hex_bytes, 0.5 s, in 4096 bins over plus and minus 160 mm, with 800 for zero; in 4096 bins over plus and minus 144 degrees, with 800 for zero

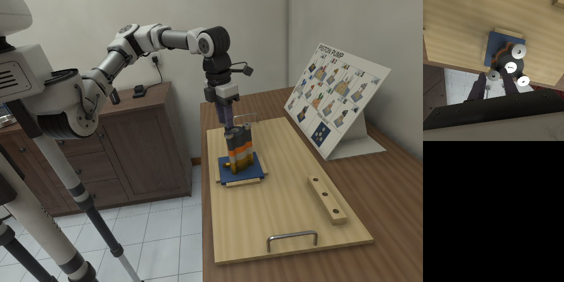R -13 324 637, 0 100 0, 48 0 -88, 35. Base. Camera 504, -9 52 85, 99 17 0

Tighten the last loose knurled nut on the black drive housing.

7FF7FF7FB7FC804494AF8800800800
